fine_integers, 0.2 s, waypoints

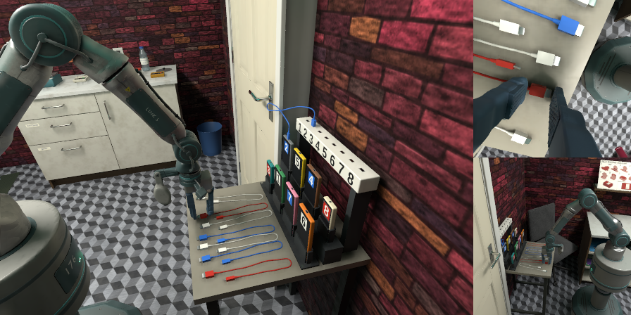R 536 64 760, -3 0 -100, -100 -4 3, 35. Base. Camera 559 -602 1360, 15 84 -52, 97 -22 -6
53599,6365,76004,22501,-21626,-304,3516,0,0,0

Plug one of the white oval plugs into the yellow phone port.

53584,6386,75239,22503,-21634,-298,3516,5,9,2
